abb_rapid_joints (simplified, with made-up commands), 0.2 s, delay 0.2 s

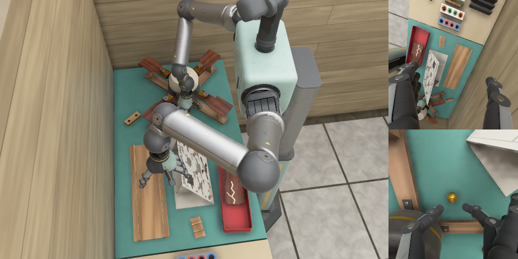R joints 70 45 -122 113 -48 -31 94, 337 -216 66, 3 2 -100, 55 83 3, 36, tips 0 -28 145, 23 103 129, 0 26 147, -23 99 132. L joints 164 59 -147 121 -85 32 -24, 407 382 519, 0 0 -100, 94 35 0, 126, tips 0 76 145, 23 -74 147, 0 -74 147, -23 -74 147. Torso joints 931. Base. Camera 313 895 1565, -1 -56 -83, -100 2 0
T_ROB_R: MoveAbsJ [69.6,44.8,-122.2,112.9,-47.8,-31.1,93.7], v10, fine, tool0;
T_ROB_R: g_MoveTo 36.0;
T_ROB_R: Set_thumb [0.0,-28.0,145.2];
T_ROB_R: Set_index [23.0,103.1,128.6];
T_ROB_R: Set_middle [0.0,25.7,146.8];
T_ROB_R: Set_ring [-23.0,99.5,132.0];
T_ROB_L: MoveAbsJ [163.6,58.9,-147.3,121.0,-84.6,32.0,-23.8], v10, fine, tool0;
T_ROB_L: g_MoveTo 126.1;
T_ROB_L: Set_thumb [0.0,75.7,144.9];
T_ROB_L: Set_index [23.0,-74.0,146.6];
T_ROB_L: Set_middle [0.0,-74.0,146.6];
T_ROB_L: Set_ring [-23.0,-74.0,146.6];
Set_torso [931.3];
Set_base [0.0,0.0,0.0];

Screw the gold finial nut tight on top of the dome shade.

T_ROB_R: MoveAbsJ [68.4,44.4,-122.3,111.5,-46.2,-31.3,92.2], v30, fine, tool0;
T_ROB_R: g_MoveTo 35.8;
T_ROB_R: Set_thumb [0.0,-27.9,145.3];
T_ROB_R: Set_index [23.0,103.2,128.9];
T_ROB_R: Set_middle [0.0,26.3,147.1];
T_ROB_R: Set_ring [-23.0,102.4,129.2];
Set_base [0.1,0.0,0.0];
